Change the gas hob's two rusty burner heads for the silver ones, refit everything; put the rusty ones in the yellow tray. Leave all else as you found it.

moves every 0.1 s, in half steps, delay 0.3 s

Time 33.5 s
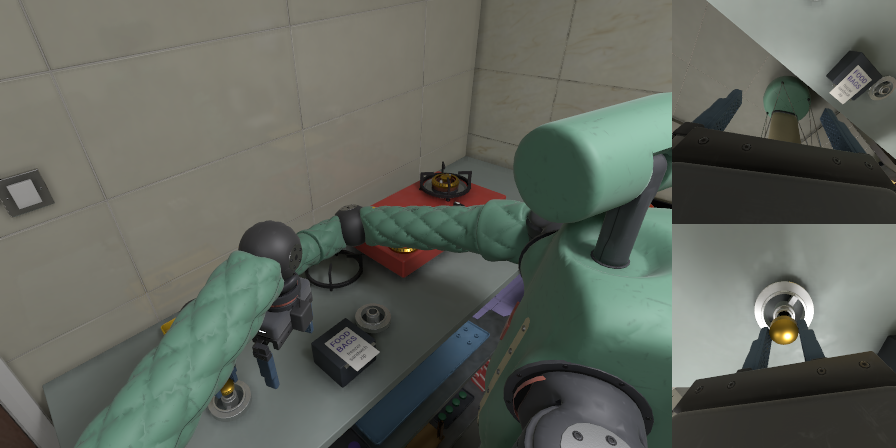C533 R423699397500600501558499581037e503656493 L472638366500600500540500592110e434602249

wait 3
R500512506
R497526510498500501500
R498528507
R501522504
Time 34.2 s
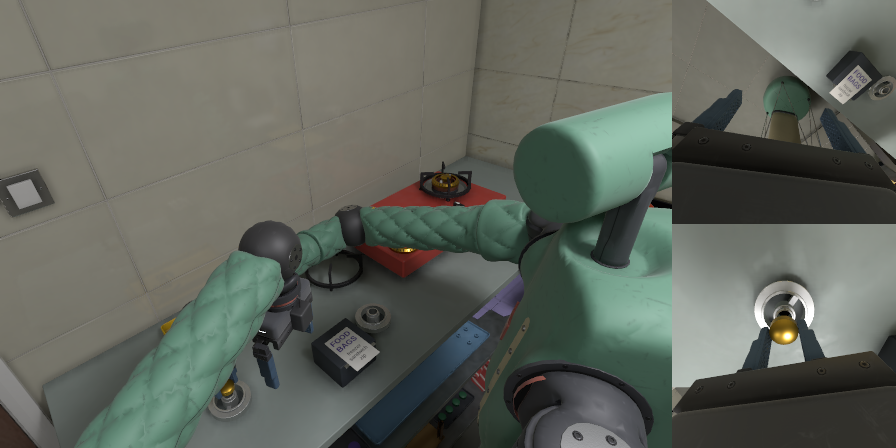C533 R423699397500600500558500582037e503656493 L472638366500600500540500592110e434602249

R503516501
R502510499
R502504499
hold
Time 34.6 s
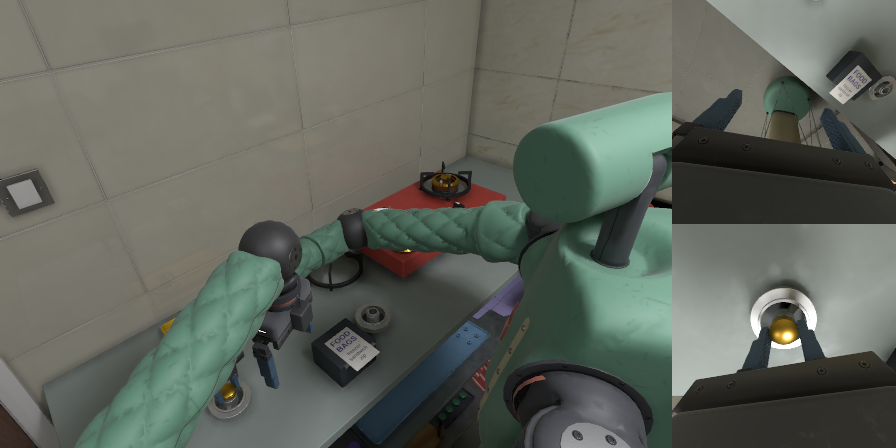C533 R422706398500600500558500582037e505659494 L472638366500600500540500592110e434602249

hold
R503500501500500500540
R503500501500500500540
R503500501500500500540
R503498501500500500540
